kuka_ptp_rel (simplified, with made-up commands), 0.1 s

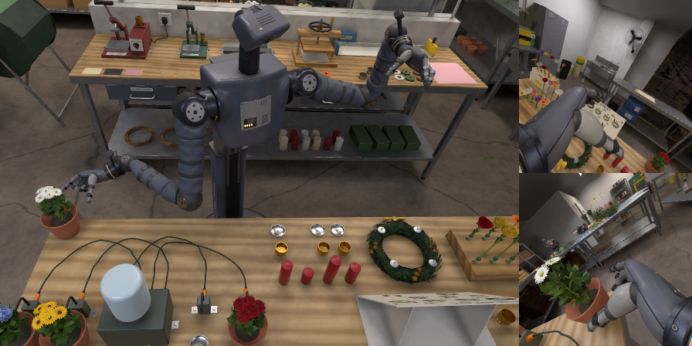R joints 23 10 144 110 51 -66 1, -40 -663 113, 62 -72 -31, -76 -65 2, 72, tips 15 -13 123, 15 107 123, 6 43 75, -10 40 66, -21 39 59. L joints 29 66 45 119 94 -88 72, 387 380 605, 48 -78 -40, -88 -44 -20, 96, tips 15 12 123, 21 -106 124, 4 -106 125, -13 -107 122, -28 -104 102. Torso joints 796. Base. Camera 993 -514 1114, -60 38 -71, 48 88 7

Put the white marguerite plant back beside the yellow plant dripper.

R: PTP_REL {A1 -0.01, A2 0.03, A3 -0.02, A4 -0.06, A5 -0.03, A6 0.03, A7 -0.01}
R: GRIP(96.0)
R: SET_thumb({thumb_x 0.0, thumb_y -7.5, thumb_z -5.8})
R: SET_index({index_x 1.9, index_y 8.8, index_z -6.9})
R: SET_middle({middle_x -0.6, middle_y 30.2, middle_z 14.1})
R: SET_ring({ring_x -2.0, ring_y 22.3, ring_z 21.9})
R: SET_little({little_x -1.5, little_y 9.9, little_z 19.6})
L: PTP_REL {A1 0.02, A2 0.05, A3 -0.05, A4 0.05, A5 0.00, A6 0.04, A7 0.07}
